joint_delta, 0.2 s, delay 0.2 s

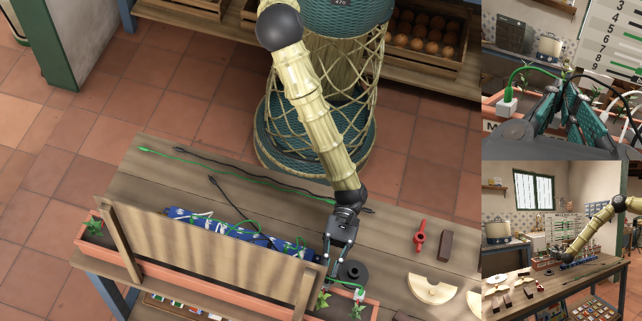R joints 107 -6 30 77 23 70 143, 1024 64 951, 99 -15 -3, -15 -99 0, 11. Torso joints 642. Base. Camera 1556 -59 2308, -51 -10 -85, -18 98 0

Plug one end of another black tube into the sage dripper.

R489499499495497500503489 B500500500
